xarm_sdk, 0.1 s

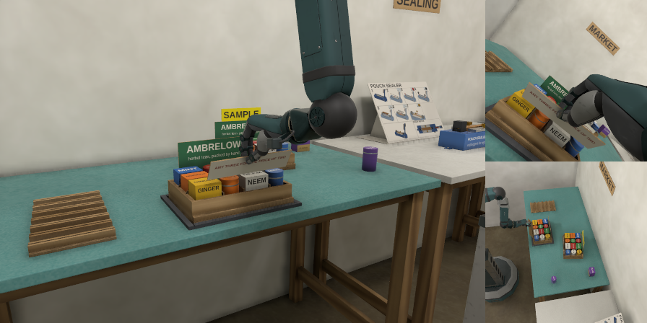R 150 -505 144, 11 -55 -83, 8 -83 56, 0, tips 16 41 123, 21 55 125, 4 55 123. Base. Camera 485 147 322, -43 -87 -25, -90 44 0
arm.set_servo_cartesian([149.9, -505.1, 144.3, 146.2, -2.3, 7.4])
arm.set_gripper_position(0)
arm.move_thumb(16.0, 40.8, 123.3)
arm.move_index(21.5, 55.3, 124.8)
arm.move_middle(4.3, 54.7, 123.3)
base.move(0.0, 0.0, 0.0)

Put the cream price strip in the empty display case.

arm.set_servo_cartesian([151.0, -505.0, 124.2, 146.2, -2.8, 7.4])
arm.move_thumb(16.1, 45.7, 121.7)
arm.move_index(20.9, 51.9, 122.8)
arm.move_middle(4.5, 52.7, 122.4)
